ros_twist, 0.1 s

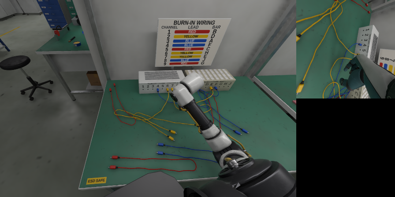R 416 -439 923, -11 -62 -78, 84 36 -40, 13, tips 15 27 125, 15 67 126, 6 43 74, -10 40 66, -22 39 60. Base. Head -25 44. Camera 87 -39 1435, 62 -30 -73, -42 -91 2

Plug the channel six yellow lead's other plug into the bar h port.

twist: {linear: {x: -0.129, y: -0.018, z: -0.011}, angular: {x: -0.15, y: -0.32, z: -1.11}}
gripper: {position: 0.013}
thumb: {thumb_x: 0.000, thumb_y: 0.000, thumb_z: 0.000}
index: {index_x: 0.000, index_y: 0.000, index_z: 0.000}
middle: {middle_x: 0.000, middle_y: 0.000, middle_z: 0.000}
ring: {ring_x: 0.000, ring_y: 0.000, ring_z: 0.000}
little: {little_x: 0.000, little_y: 0.000, little_z: 0.000}
cmd_vel: {linear: {x: 0.000, y: 0.000}, angular: {z: 0.00}}
head: {pan: 0.00, tilt: 0.00}
